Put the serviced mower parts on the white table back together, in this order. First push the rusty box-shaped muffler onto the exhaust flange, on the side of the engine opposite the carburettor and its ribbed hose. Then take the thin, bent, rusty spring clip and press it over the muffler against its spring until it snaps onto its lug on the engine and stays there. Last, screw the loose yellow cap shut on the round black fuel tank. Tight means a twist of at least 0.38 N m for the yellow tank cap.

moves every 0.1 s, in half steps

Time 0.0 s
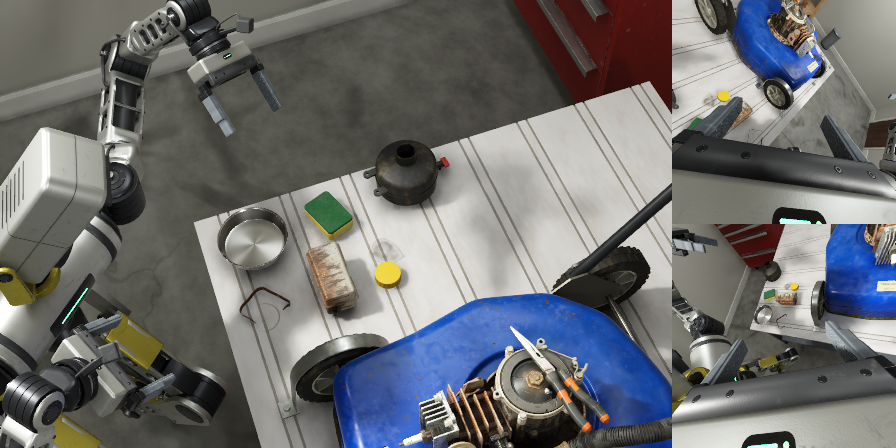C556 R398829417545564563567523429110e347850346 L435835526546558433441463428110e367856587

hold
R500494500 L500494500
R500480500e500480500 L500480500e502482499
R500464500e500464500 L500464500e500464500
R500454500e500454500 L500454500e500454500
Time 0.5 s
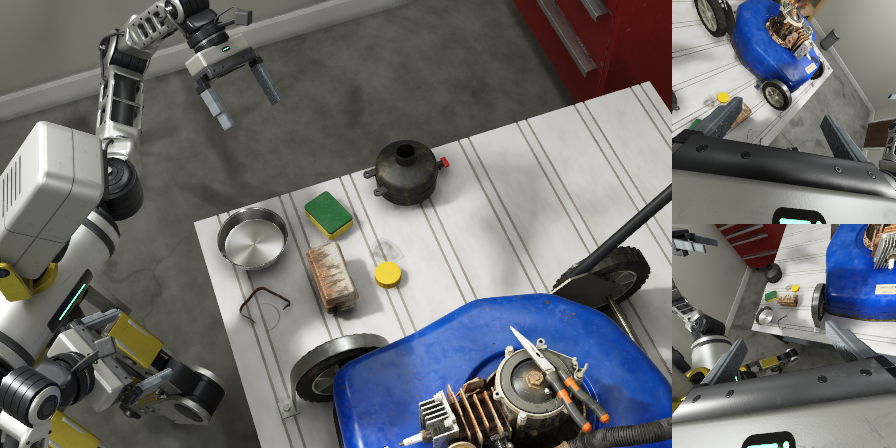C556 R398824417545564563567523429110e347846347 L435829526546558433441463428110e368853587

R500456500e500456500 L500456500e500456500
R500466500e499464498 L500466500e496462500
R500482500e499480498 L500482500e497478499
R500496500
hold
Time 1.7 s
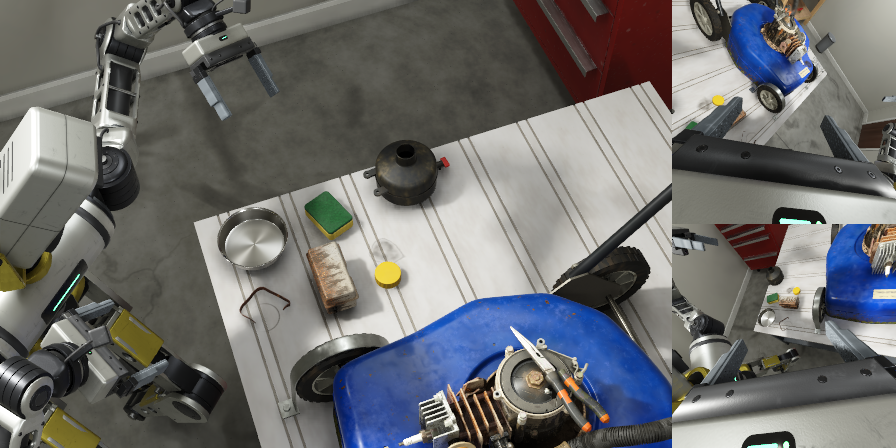C556 R398818418545564563567523429110e347839346 L435822524546555430442460430110e368845587

L504484469483502502500e504498500
L505478462478502505500e504494500
L504472455472500507500e509496500
L503468449467500510500e511494499
L502464445462502513500e509496500
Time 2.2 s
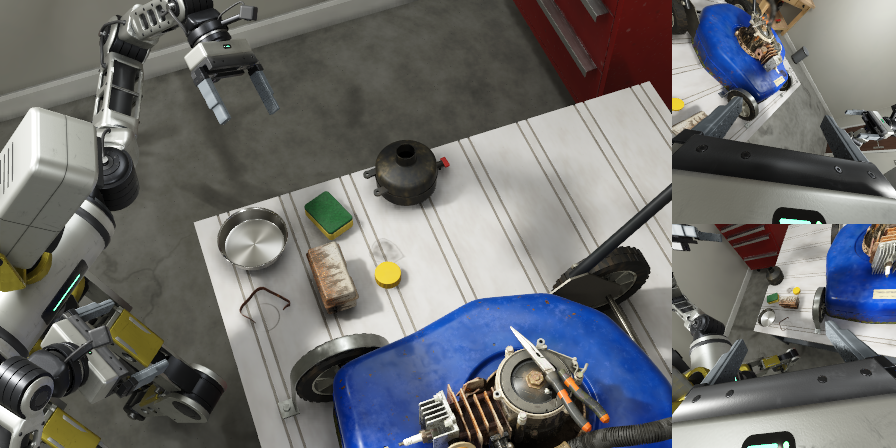C556 R398818418545564563567523429110e347839346 L436815512542540418444440442110e370844587

L502458441457502517500e515494499
L502452441453502522500e518498500
L502448443450504525500e520496499
L502444445446504530500e521496498
L504444451442504536500e521498498
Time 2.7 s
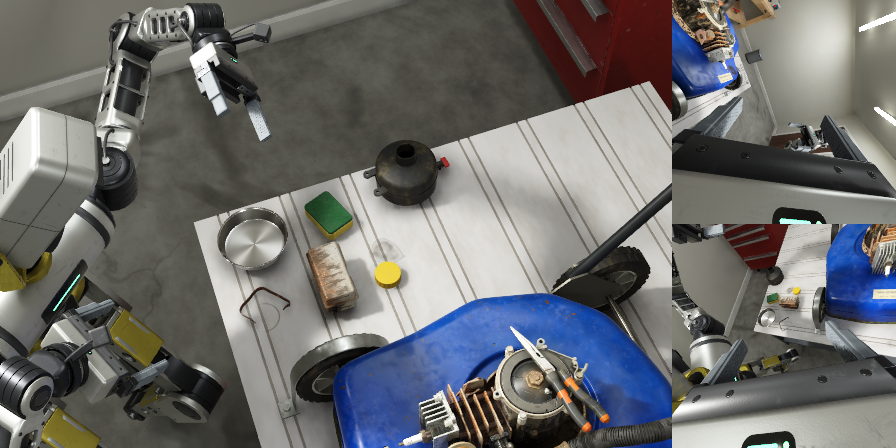C556 R398818418545564563567523429110e347839346 L436802497534508406462410479110e375842586

L508442458438504542500e521494496
L514444466437504548500
L520446474437502552500
L529452481435504558500
L539462489432504561500
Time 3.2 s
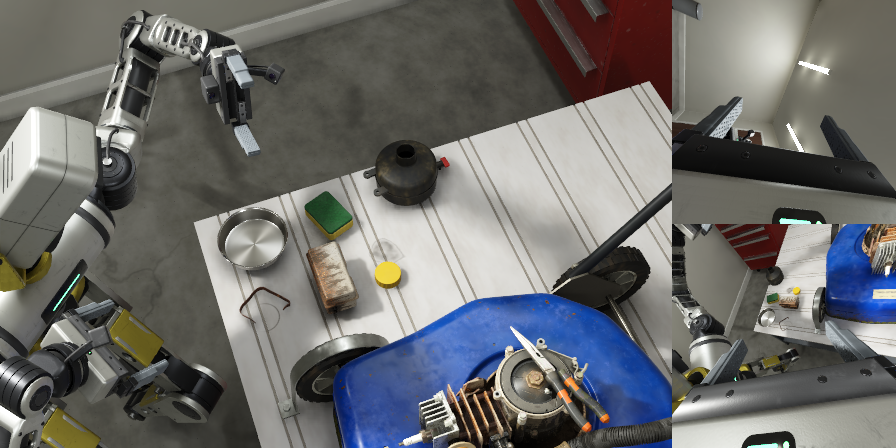C556 R398818417545564563567523429110e347839346 L442788489537470412510407536110e381841585

L549474500432502566500
L557490507434500569500
L563506513435498571500
L570526519436496573500e526502494
L572546522437494574500e524502495
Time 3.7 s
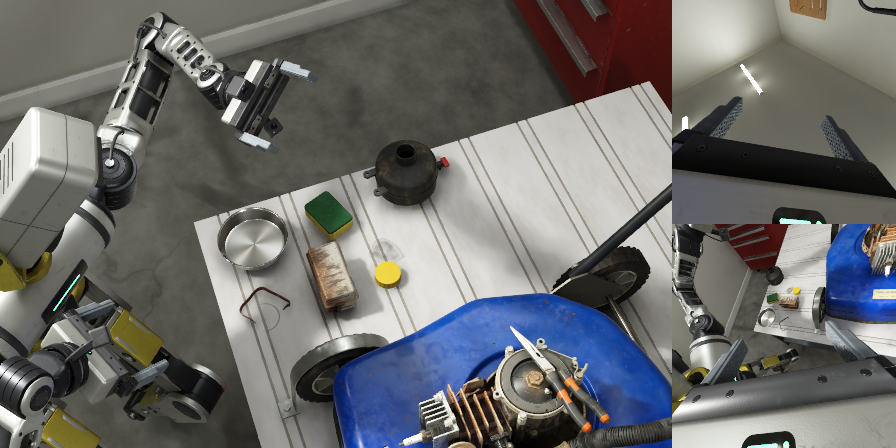C556 R398818417545564563567523429110e347839346 L458789492564457436554467577110e388841584

L567566522438490576500e526502494
L564584524441486574500e524502495
L558600527443482574500e530504489
L552608528443480574500e533510490
L545614527441478574500e538514487
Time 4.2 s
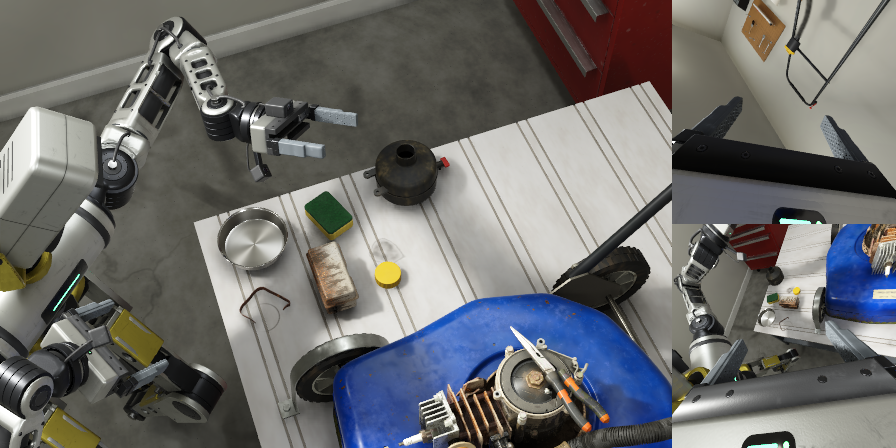C556 R398818418545564563567523429110e347839346 L474814498593486465537548580110e396843581

L538620526440474573500e546520481
L531622522439468571500e551524477
L522624520439464569500e554528475
L510624520441460566500e549534473
Re503502501 L497620517448458562500e546540472
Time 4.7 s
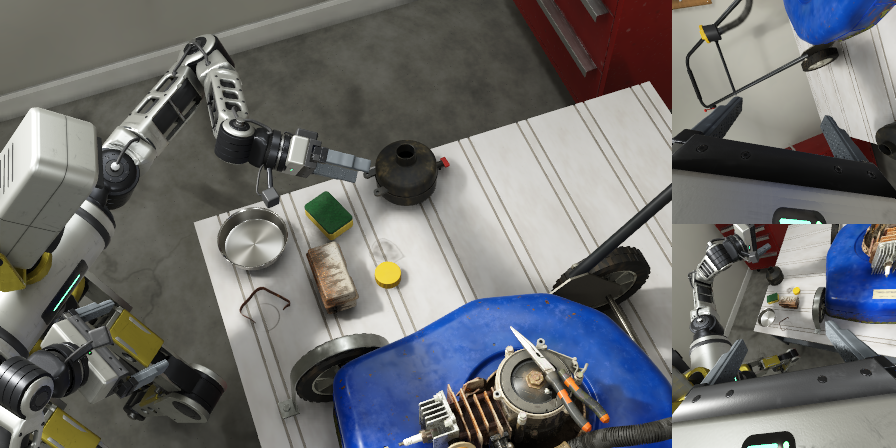C556 R398818417545564563567523429110e347839346 L480847504593536490471587541110e408849576

Re503500501 L486614516456458558500e540544473
L474606515463456555500e533544477
L467598514469458549500e526542476
L462586513475460544500e521540476
L460574514482462540500e520540477
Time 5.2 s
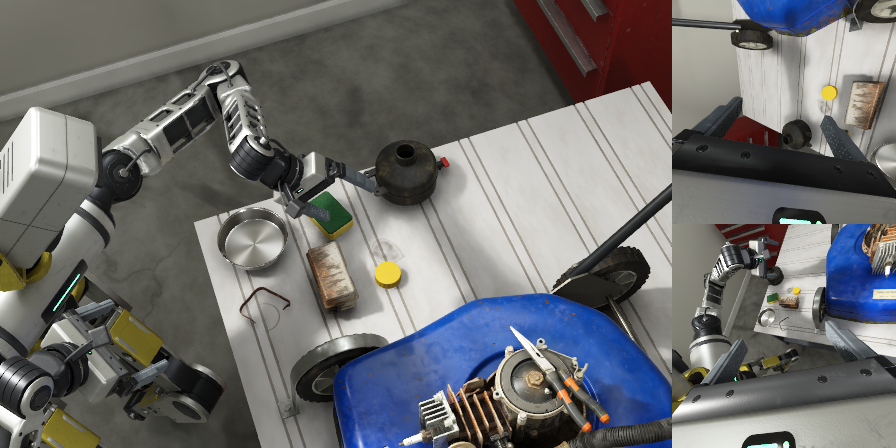C556 R398818418545564563567523429110e347839346 L472873508567574505426568496110e416860569

L462562513487466536500e516536478
L464552509490472530500e510532484
L467542510493476526500e505526488
L472532507495480521500e504522489
L479522506498486514500e503516492
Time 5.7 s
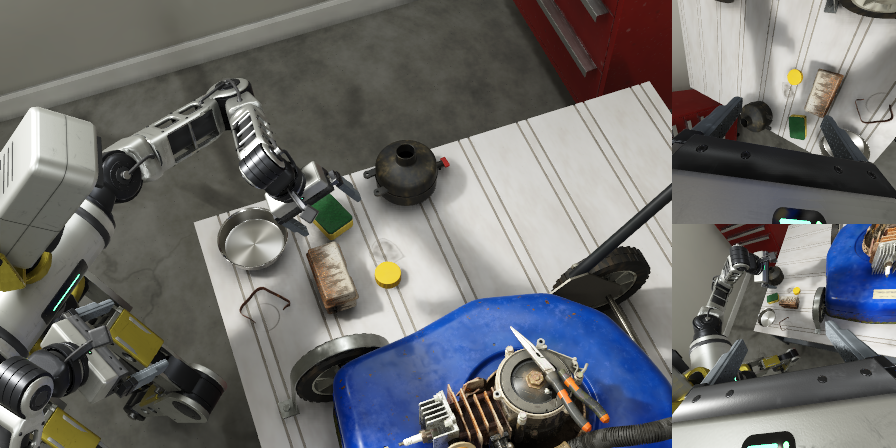C556 R398818418545564563567523429110e347839346 L463885510546588512416547473110e418868565

L487514505500492509500
L494508501500496504500
hold
hold
hold
L496546502501500515490
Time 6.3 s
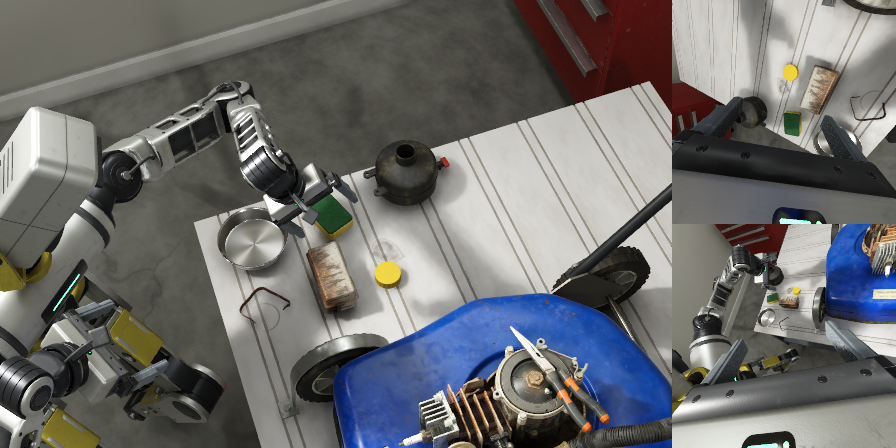C556 R398818417545564563567523429110e347839346 L462886510543589513416545470110e418869565

L496592504500500531500
L494612505501500538500
L494608505500500536500
L493606504500500536500
L493602504501500533500
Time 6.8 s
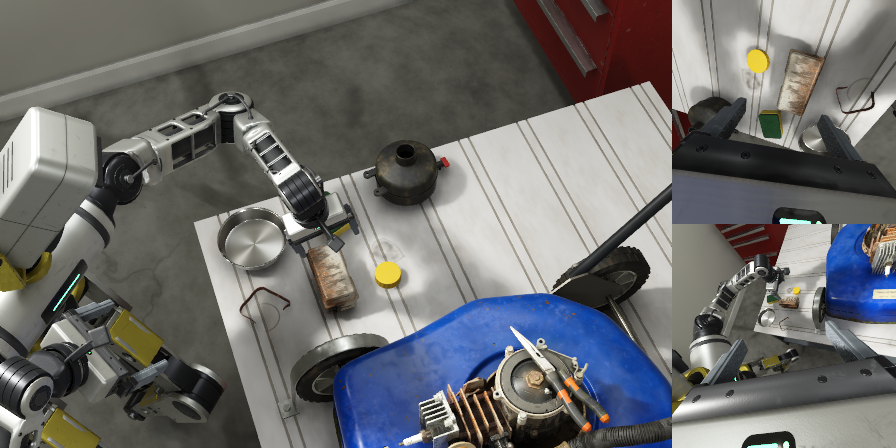C556 R398818417545564563567523429110e347839346 L460913512512598514406516470100e416877563

L495590503501500529500
L496570502500500522500
L498540501500500513500
hold
hold
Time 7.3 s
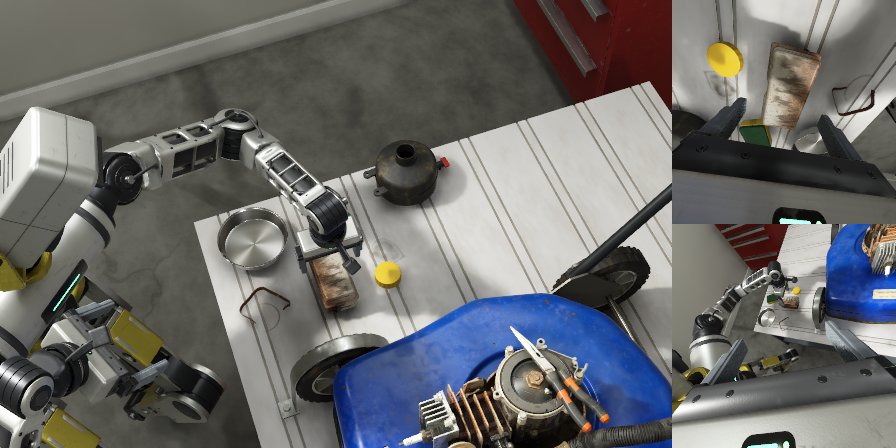C556 R398818417545564563567523429110e347839346 L459929512495599515405500470100e416883559

hold
hold
hold
L500528500
L498554501
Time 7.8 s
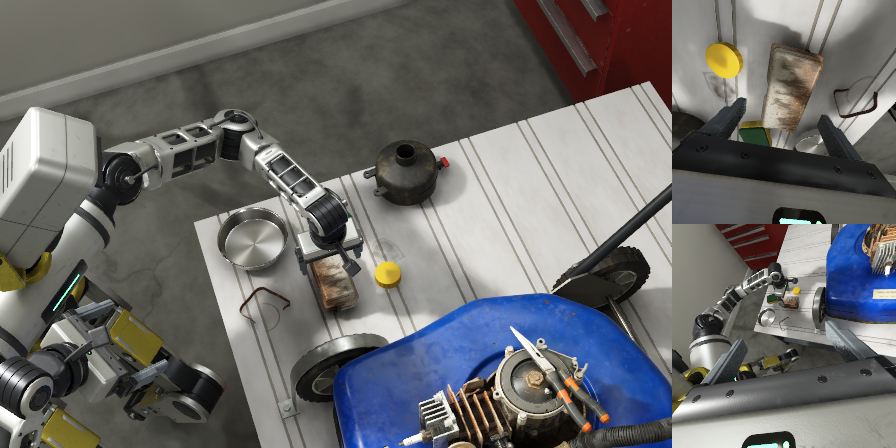C556 R398818417545564563567523429110e347839346 L459932512495599515405500470100e416884559

L498556501
L500542500
L499522498
L500508500
hold
hold
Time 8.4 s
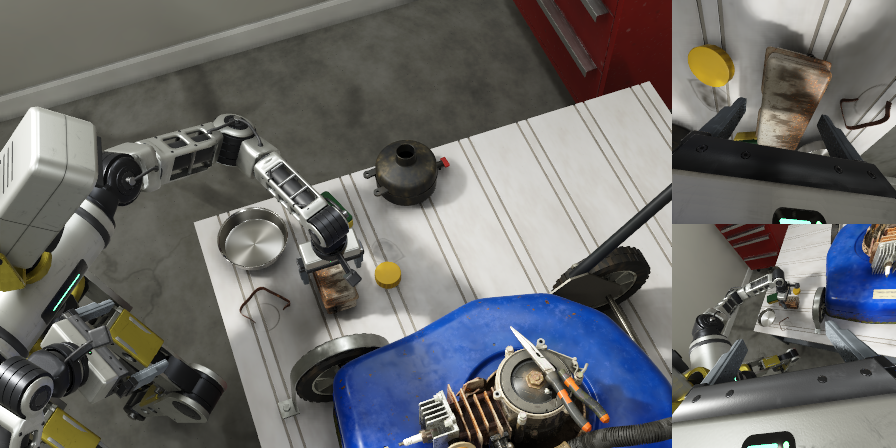C556 R398818417545564563567523429110e347839346 L459940512495599515405500470100e415887559

L500500500500500500460
L500500500500500500460
L500500500500500500460
L500500500500500500460
L500500500500500500490
L500500500500500500490
L500500500500500500490
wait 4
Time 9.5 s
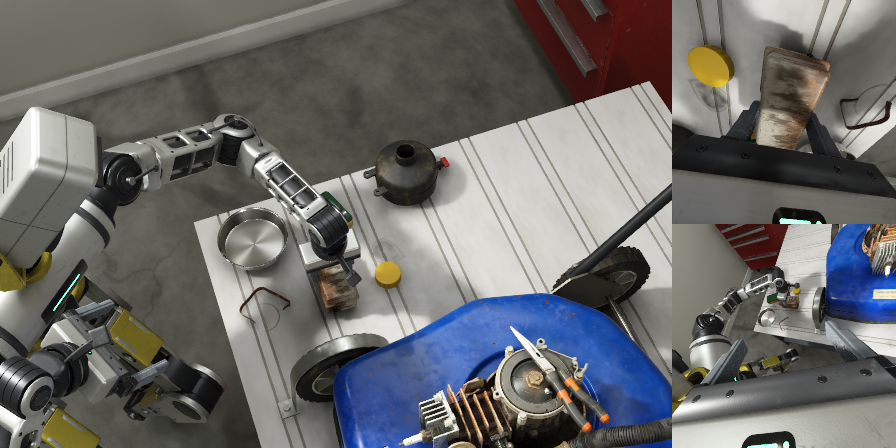C556 R398818417545564563567523429110e347839346 L459940512496599515404500470062e415887559

L500470500
L504440498499502498500
L521422496495508487500
L534422492493514477500e507464519
L545428491490516471500
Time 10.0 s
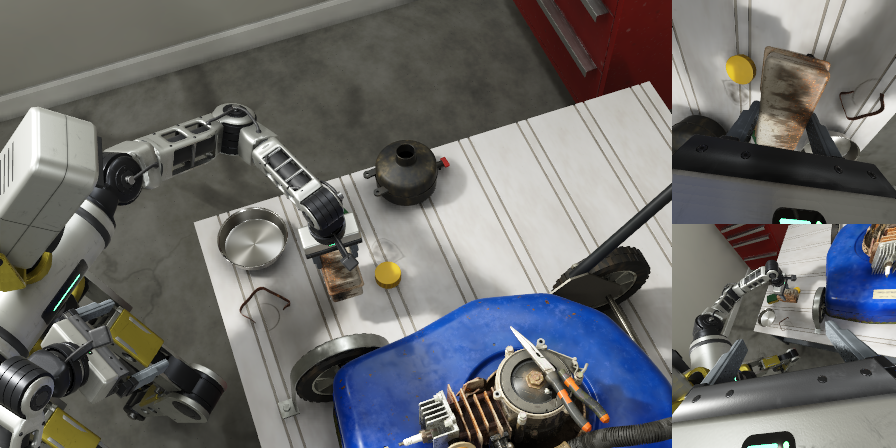C556 R398818417545564563567523429110e347839346 L465923511510599510403512478062e416880562

L546436490489518470500
L546442488488518468500
L546442488488518468500
L544442489489520470500
L544442489489520470500
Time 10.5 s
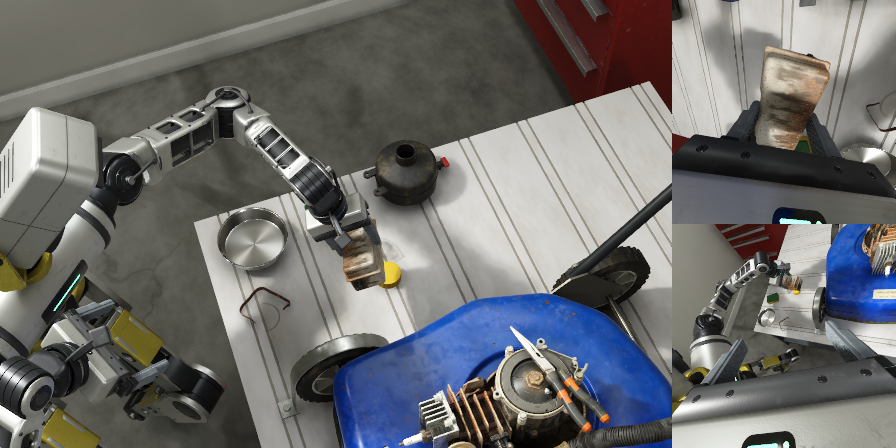C556 R398818418545564563567523429110e347839346 L476909508536593497407535492062e415874566

L546440488489518470500
L545440486488518468500
L543442483488518468500
L539444480489520470500
L539448476489520470500
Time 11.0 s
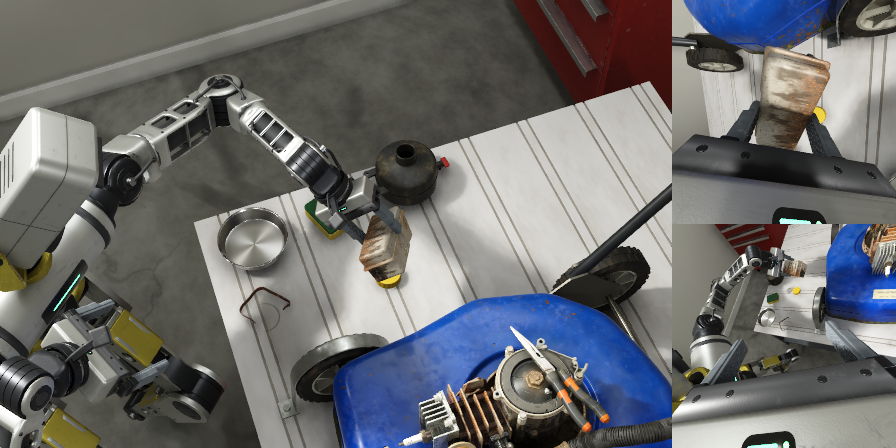C556 R398818418545564563567523429110e347839346 L488895503558579479420560503062e413870569

L537450472489520470500
L535452467487520471500e498500501
L533452463487520471500e501506497
L532456457487522471500e504514491
L530458453486522471500
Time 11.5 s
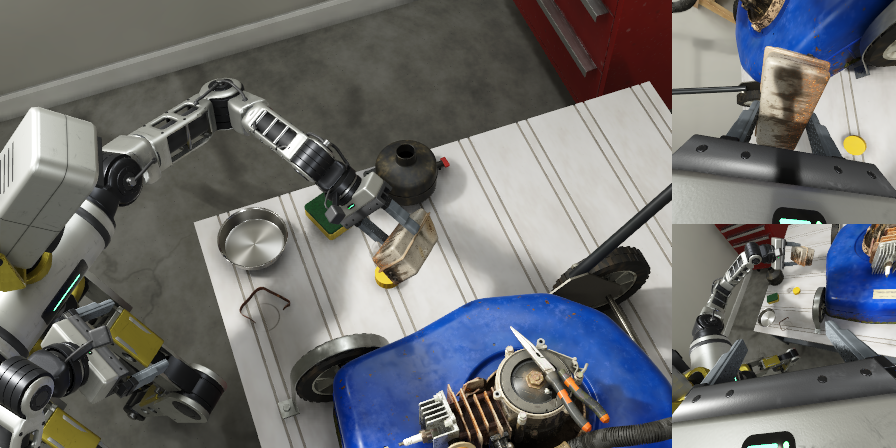C556 R398818418545564563567523429110e347839346 L497883493570558458440579509062e413871569

L529462452486522471500
L528464448486522471500
L526466444486524473500
L522466442486524473500
L521468440486524473500
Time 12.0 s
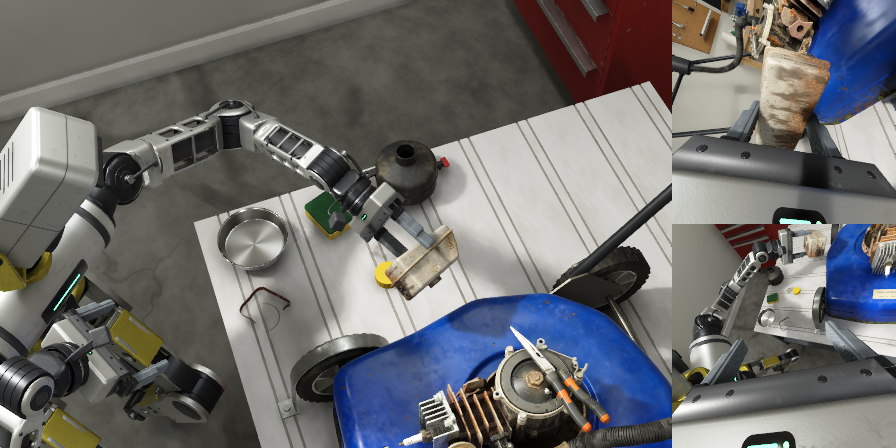C556 R398818417545564563567523429110e347839346 L504874479570534437463593508062e417879562

L521468440486524473500
L521468440486524473500
L519468441486524473500
L519468441486524471500
L519468441486524471500
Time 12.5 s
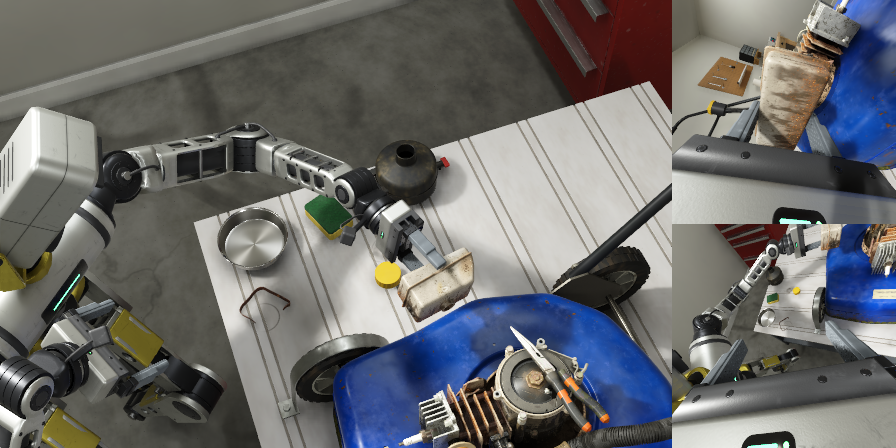C556 R398818417545564562567523429110e347839346 L510866463559509420488599502062e423884551

L520470443486524473500
L518470446487522475500
L510480466492512484500
hold
L498496501499500498500
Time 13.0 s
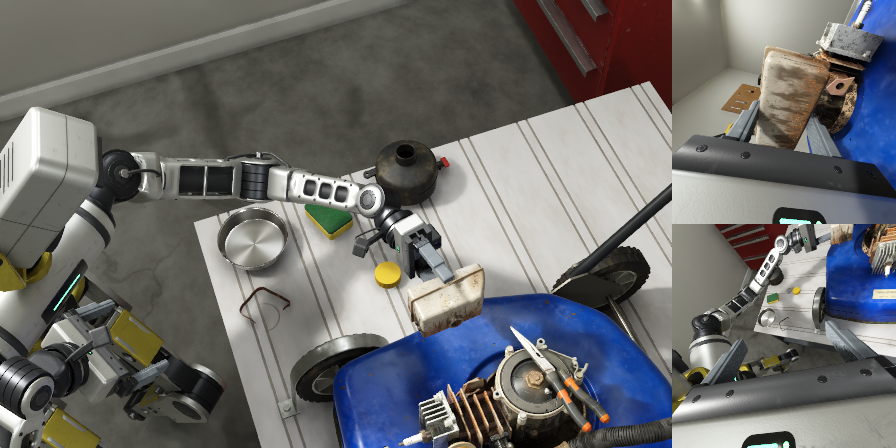C556 R398818418545564562567523429110e347839346 L513862454550496413502600496062e428890536

hold
L499498498
L499506498498502501500
L504540498504504503500
L509580495511506504500
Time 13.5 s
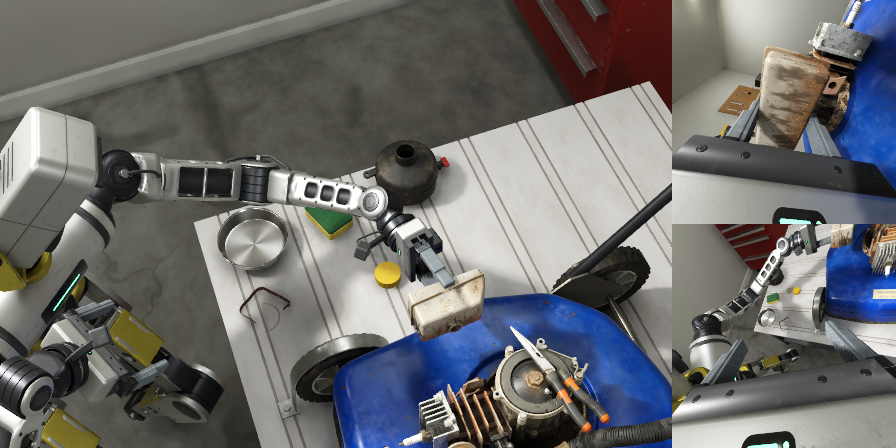C556 R398818417545564563567523429110e347839346 L514868454548499412501600499062e427891535

L513598491515508504500
L512594485513508504500
L517570467506506504500
L519546448498502501500
L517520444495500498500
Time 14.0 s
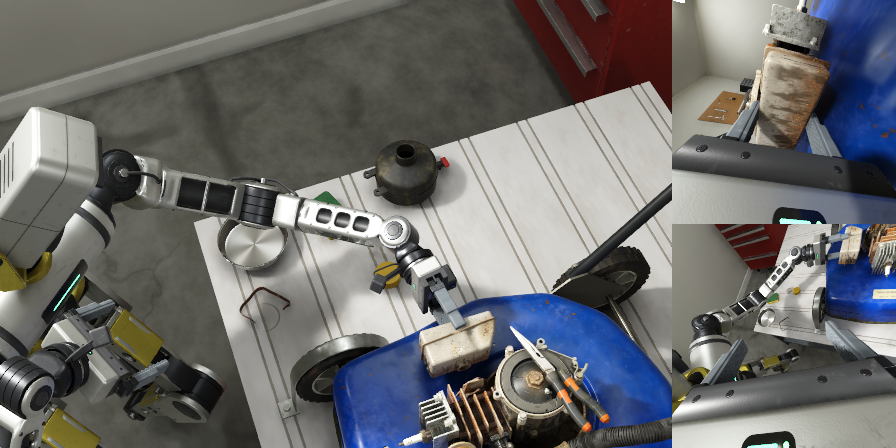C556 R398818417545564563567523429110e347839346 L518888445543506410498600506062e428894524

L514508453
L513498464
L508498471
L504498478
L503496476497500499500
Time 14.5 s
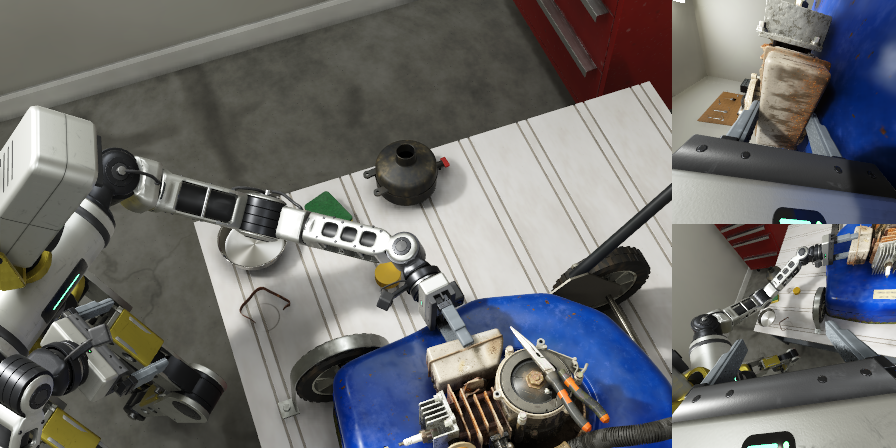C556 R398818418545564562567522429110e347839346 L520889439543505410499600505062e430892516

L503496474
hold
hold
L496496488
L494496501
L493496504
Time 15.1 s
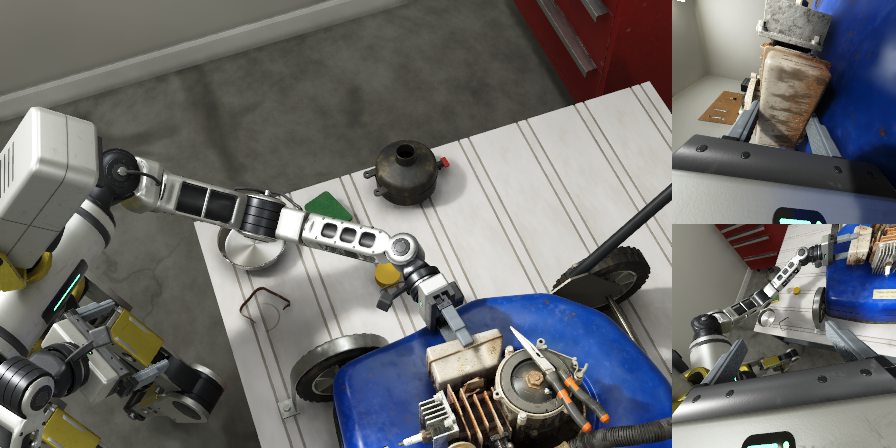C556 R398818417545564563567523429110e347839346 L520889439543505410499600505062e430893516

hold
hold
hold
L499496498498496501500
L499494498498494501500
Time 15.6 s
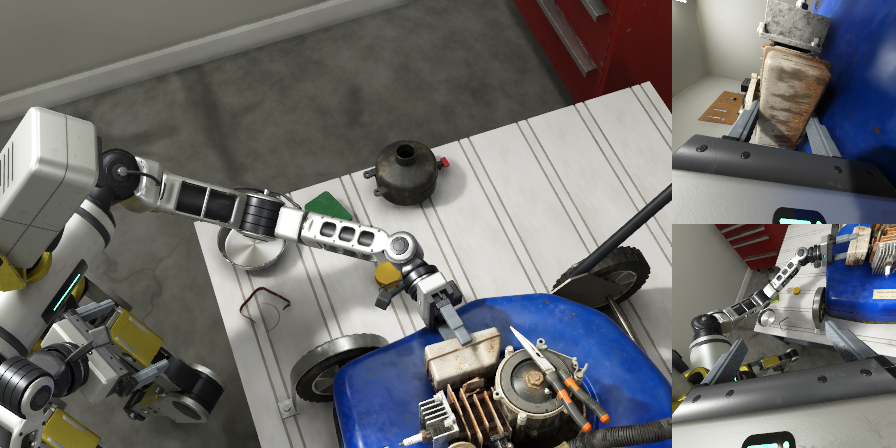C556 R398818418545564563567523429110e347839346 L520889440544505410499600504062e429894517

L500494491
L502498481
L503498476
L503498474
hold
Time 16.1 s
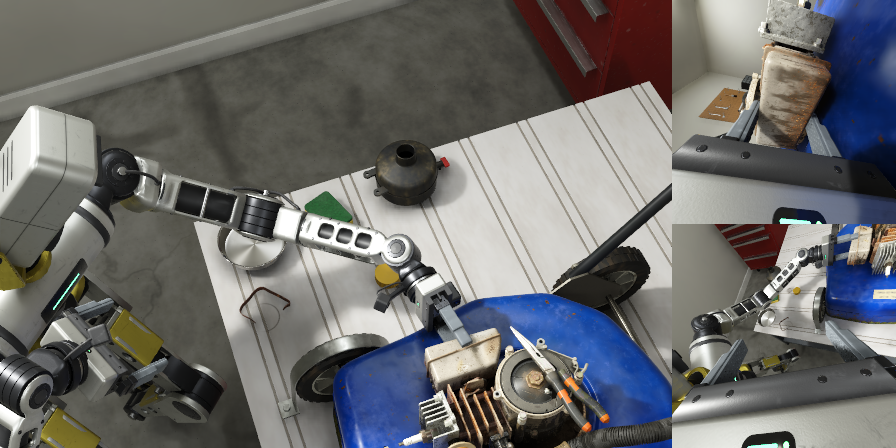C556 R398818418545564562567522429110e347839346 L520888439546505411498600504062e429894517

hold
L501498488e503496501
L498498501
L499498503
L499496503
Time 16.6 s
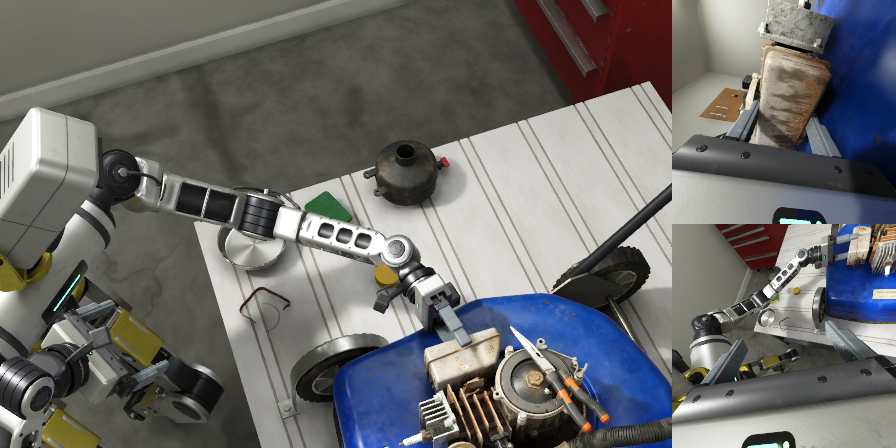C556 R398818417545564563567523429110e347839346 L519888439546504411498600503062e429894518

hold
L500496504502500499500
hold
hold
L500496500500500500500
L501496497
L500496496
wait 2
L500498496500500500510
L500498496500500500505
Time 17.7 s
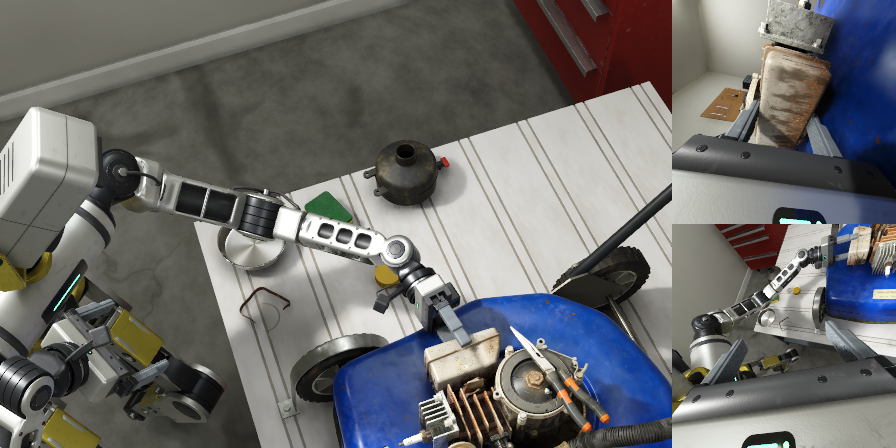C556 R398818418545564563567523429110e347839346 L519888439546503411499600503072e429894517

hold
hold
L501502497500500500497
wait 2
L499500503500500500510
L496500511500500500506
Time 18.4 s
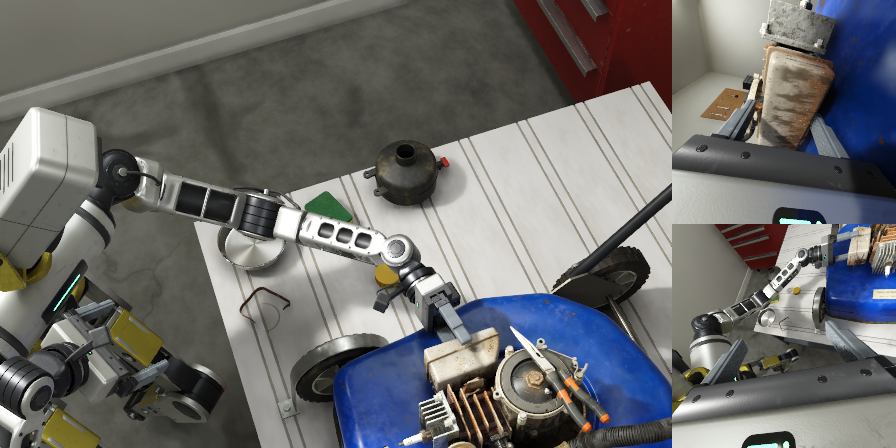C556 R398818417545564563567523429110e347839346 L519888439546503411499600503078e429894518

L492502520
L490502530
L488498547
L483498556
L486498539
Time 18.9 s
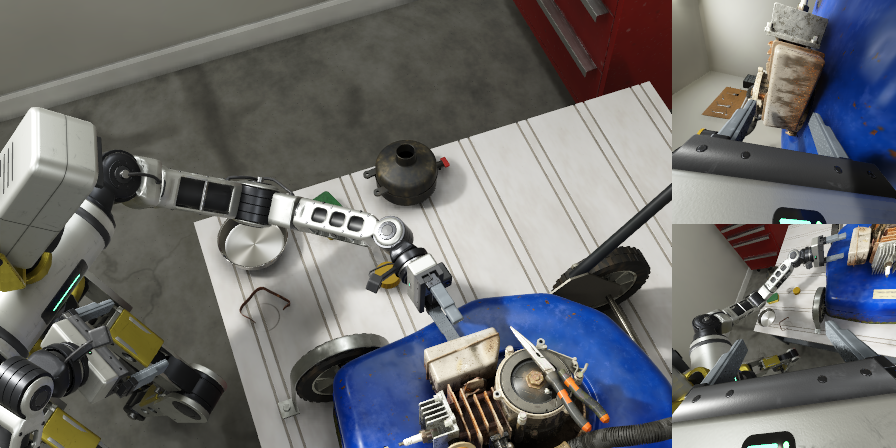C556 R398818418545564563567523429110e347839346 L516887450546504411499600503074e426896526

hold
hold
hold
hold
Le497508486
Le491518469
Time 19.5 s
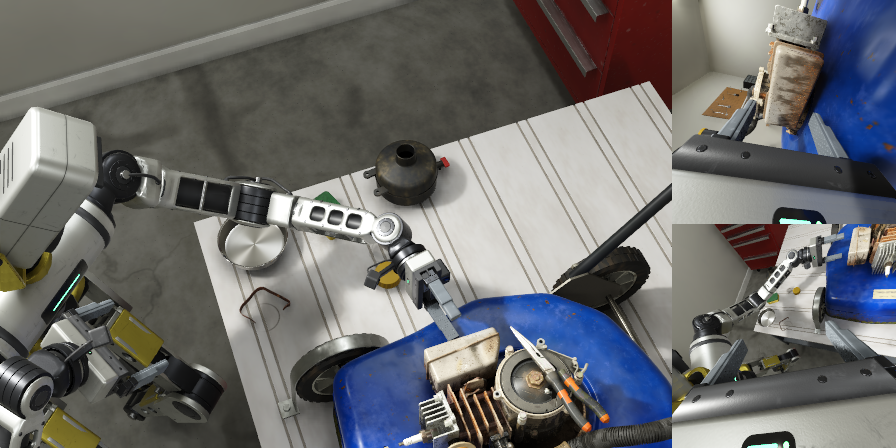C556 R398818418545564563567523429110e347839346 L516887450546503411499600503074e425897527

Le490524458
Le490522454
Le491518451
Le492514448
Le494510447
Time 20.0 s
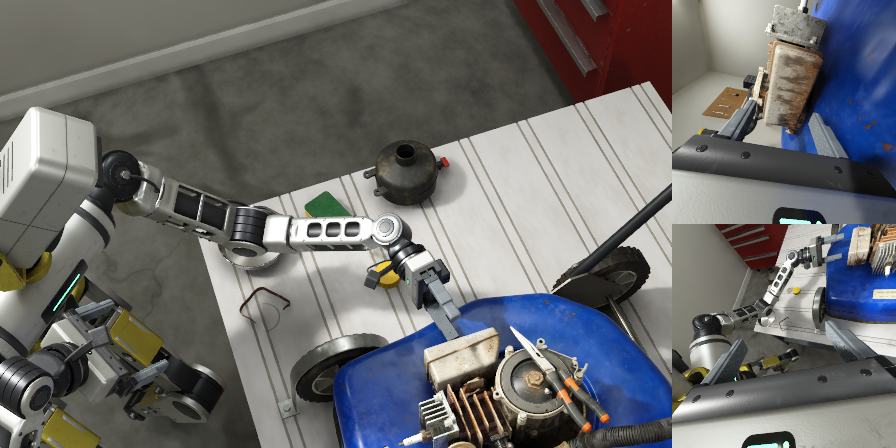C556 R398818418545564563567523429110e347839346 L516887450546504411499600503074e422902514

L499500503501498502514e493508450
L495500525499492512500e483516479
L488502551501484524500
L482506567500478531500
L480502566500478531500
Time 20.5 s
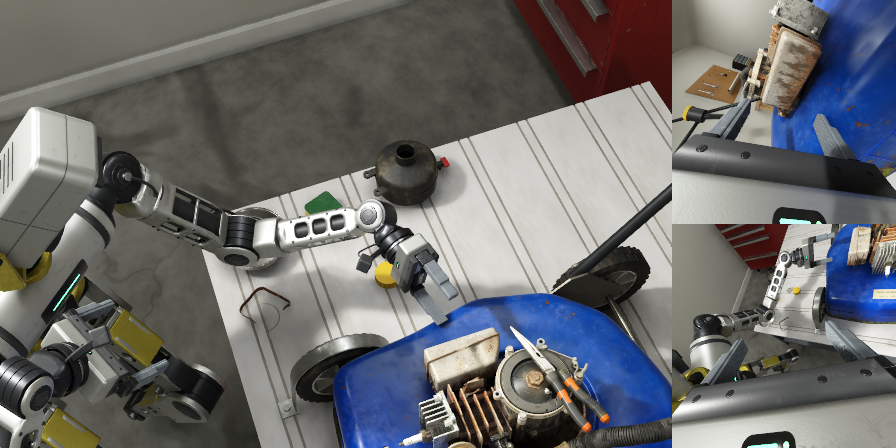C556 R398818417545564563567523429110e347839346 L513888461555513417481598502088e417907513

L481504564500478531500
L481502565500478531500
L480504566500478531500
L480504566500478531500
L480506566501478533500
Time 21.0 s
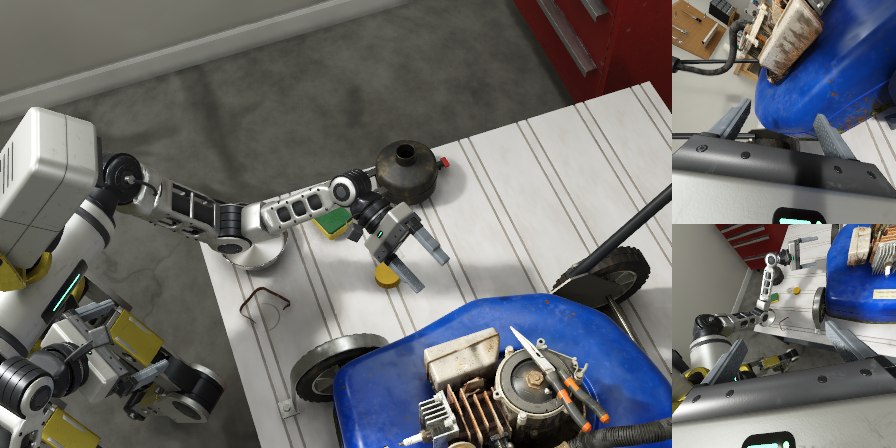C556 R398818418545564563567523429110e347839346 L508889479564531430453588496088e412911522

L477506565501478533500
L473508561500478531500
L468512556500478531500
L464518549500478531500
L460524545499476530500
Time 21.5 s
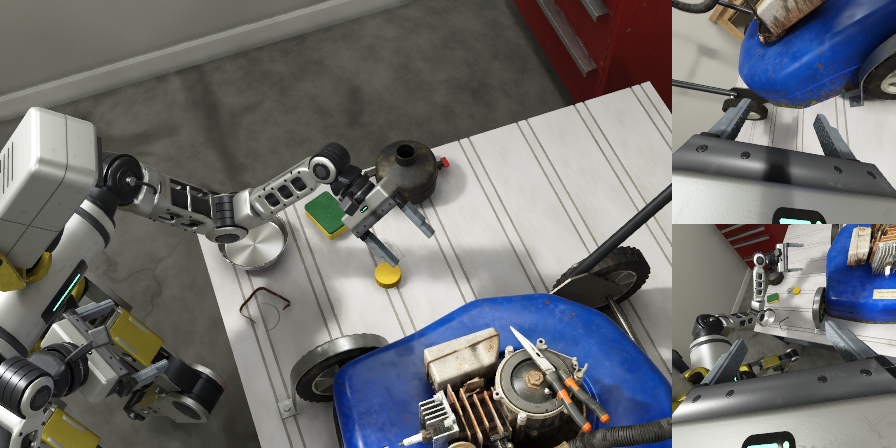C556 R398818418545564563567523429110e347839346 L499892494566551444432571484088e409911528

L452528538499476530500
L447532533500476531500
L442538527500476531500
L437542523499476530500
L432548516501474529500
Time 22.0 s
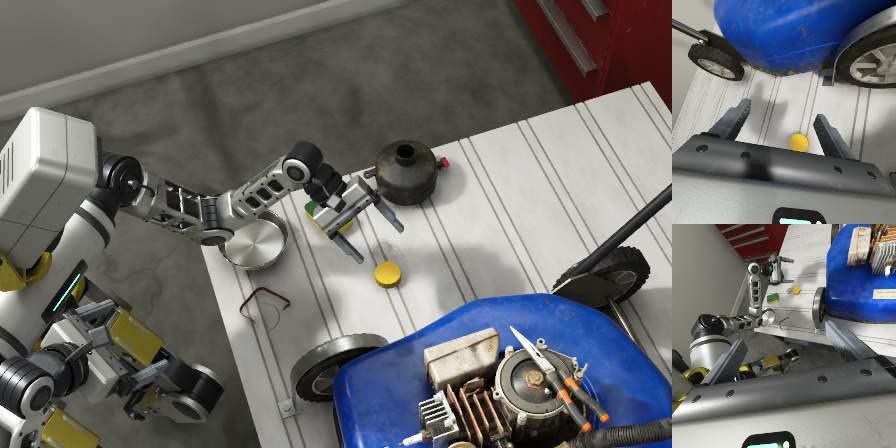C556 R398818418545564563567523429110e347839346 L482903503560570460420549465088e399916530

L428550512501474529500
L422556506501474529500
L419558503501474529500
L417560499499474530500
L416562498499474530500
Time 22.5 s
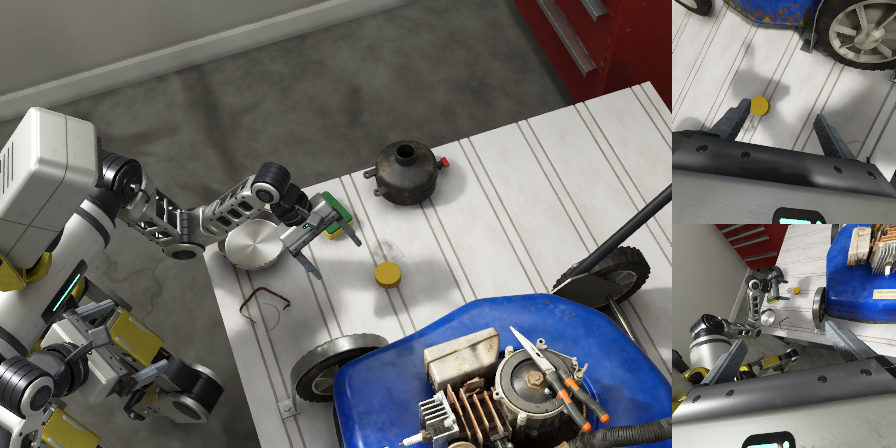C556 R398818417545564563567523429110e347839346 L463917504549583473421530447088e386922527

L413562497501474529500
L411562496501474529500
L412562495501474529500
L413562497501474529500
L413560497501474529500e421498482
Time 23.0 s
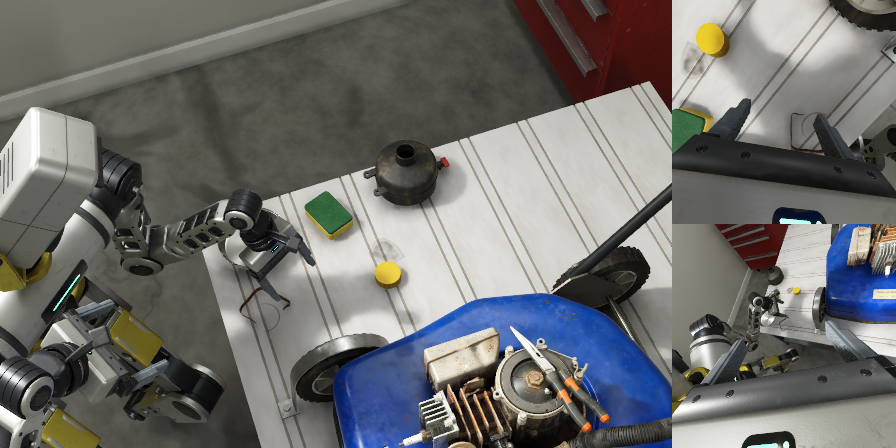C556 R398818417545564563567523429110e347839346 L439934503532593484431511428088e366925520

L413558497500474527500e423492485
L422552497499476525500e430490495
L435544495499480521500e446488509
L461526497500490513500e471492513
hold
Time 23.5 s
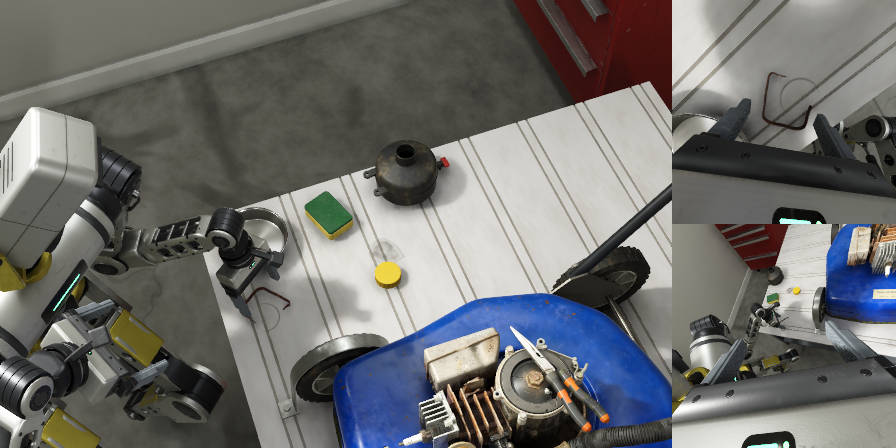C556 R398818417545564563567523429110e347839346 L423944503517598488443500418088e349922520

hold
L500500500500500500500
L500502500
L494514501e488494515
L487526502e474490520
L486530503500498500500e471488513
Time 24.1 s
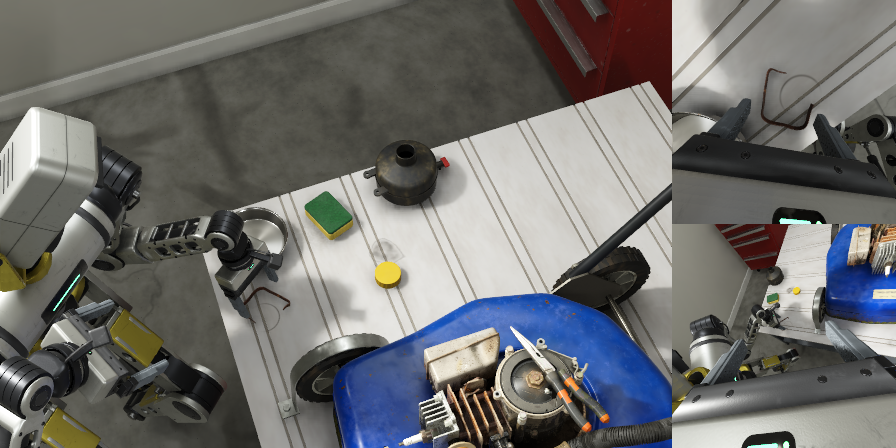C556 R398818418545564563567523429110e347839346 L422947503517598488443500418088e347921523

L487526502
L490522503
L492516502e486492516
L496510500e493494517
hold
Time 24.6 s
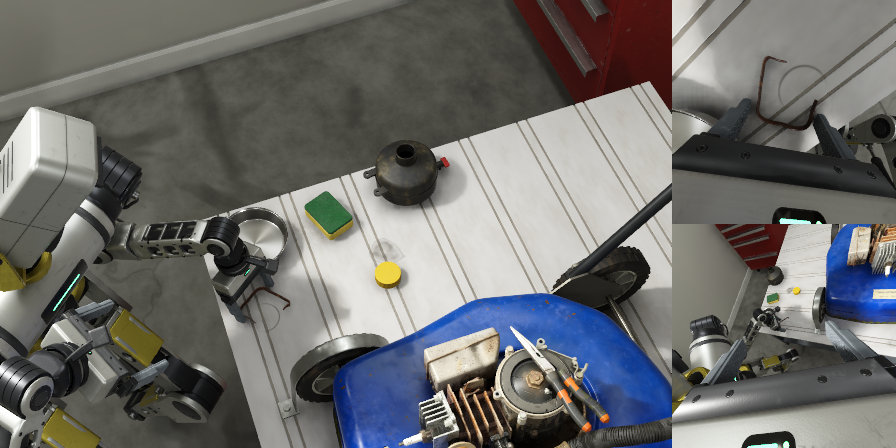C556 R398818418545564563567523429110e347839346 L419952504517598488444500417088e342919525

hold
hold
L500500500500500500460
L500500500500500500460
L500500500500500500460
L500500500500500500490
L500500500500500500490
L500500500500500500490
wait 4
